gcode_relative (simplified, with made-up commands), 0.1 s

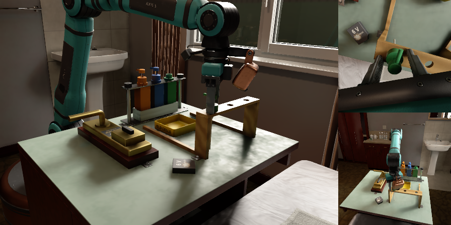R 793 97 144, 0 0 -100, -47 89 0, 50. Camera 1263 -513 386, -68 65 -33, 69 73 1

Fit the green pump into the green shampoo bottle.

G91 G1 X0.0 Y0.1 Z0.0 A-0.5 B-0.2 C0.0 S9.9
